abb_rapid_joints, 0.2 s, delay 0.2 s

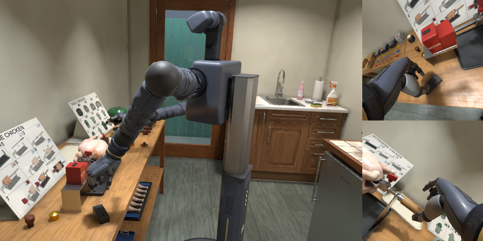R joints 46 23 -77 94 -31 -27 81, 577 96 170, 55 46 -70, 52 47 72, 52, tips 15 0 124, 15 91 126, 6 44 74, -10 40 66, -21 39 60. L joints 57 113 -108 131 15 -46 108, 250 511 110, -3 -4 -100, -69 -73 5, 17, tips 15 -25 124, 15 -70 125, 6 -44 74, -10 -40 66, -22 -39 60. Torso joints 825. Base. Camera -394 1115 613, 45 -85 -27, -88 -48 4
T_ROB_R: MoveAbsJ [45.8,22.8,-77.1,94.5,-30.6,-27.1,81.4], vmax, fine, tool0;
T_ROB_R: g_MoveTo 51.8;
T_ROB_R: Set_thumb [15.4,0.4,124.4];
T_ROB_R: Set_index [15.2,90.7,125.7];
T_ROB_R: Set_middle [6.2,43.7,74.5];
T_ROB_R: Set_ring [-9.8,40.1,66.3];
T_ROB_R: Set_little [-21.2,38.8,60.0];
T_ROB_L: MoveAbsJ [56.6,113.4,-107.7,131.4,15.5,-45.9,107.8], vmax, fine, tool0;
T_ROB_L: g_MoveTo 17.1;
T_ROB_L: Set_thumb [15.1,-24.5,124.3];
T_ROB_L: Set_index [15.1,-69.5,125.3];
T_ROB_L: Set_middle [6.2,-43.7,74.3];
T_ROB_L: Set_ring [-9.9,-40.4,66.0];
T_ROB_L: Set_little [-21.6,-39.2,59.7];
Set_torso [825.4];
Set_base [0.0,0.0,0.0];

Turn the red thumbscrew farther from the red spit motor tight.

T_ROB_R: MoveAbsJ [63.3,23.8,-88.6,98.7,-2.9,-32.7,75.1], vmax, fine, tool0;
T_ROB_R: g_MoveTo 25.9;
T_ROB_R: Set_thumb [15.4,19.8,124.4];
T_ROB_R: Set_index [15.1,74.2,125.4];
T_ROB_R: Set_middle [5.7,43.3,74.9];
T_ROB_R: Set_ring [-9.8,40.2,66.3];
T_ROB_R: Set_little [-21.0,38.8,59.9];
T_ROB_L: MoveAbsJ [49.8,117.8,-100.9,132.6,8.4,-25.2,89.4], vmax, fine, tool0;
T_ROB_L: g_MoveTo 8.8;
T_ROB_L: Set_thumb [15.9,-34.0,122.7];
T_ROB_L: Set_index [16.4,-59.8,123.5];
T_ROB_L: Set_middle [6.2,-43.6,73.6];
T_ROB_L: Set_ring [-9.8,-40.3,65.4];
T_ROB_L: Set_little [-20.8,-39.2,58.7];
